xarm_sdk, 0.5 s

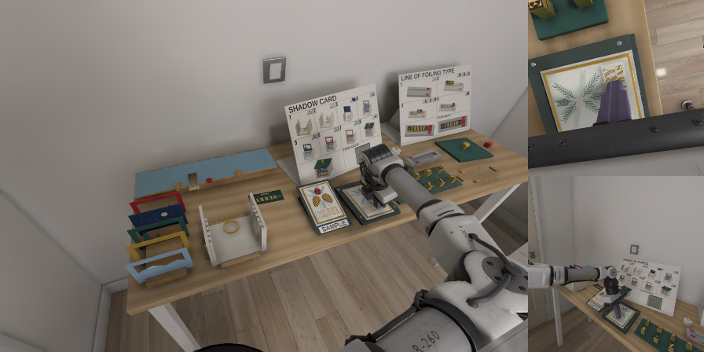R 586 -567 34, -2 -37 -93, -100 5 0, 0. Camera 246 -30 626, 69 -28 -67, -37 -93 0
arm.set_servo_cartesian([586.2, -567.0, 34.2, 179.9, -21.7, -92.5])
arm.set_gripper_position(0)

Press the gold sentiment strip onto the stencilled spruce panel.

arm.set_servo_cartesian([597.3, -551.7, 70.5, 179.9, -21.4, -82.2])
arm.set_gripper_position(309)
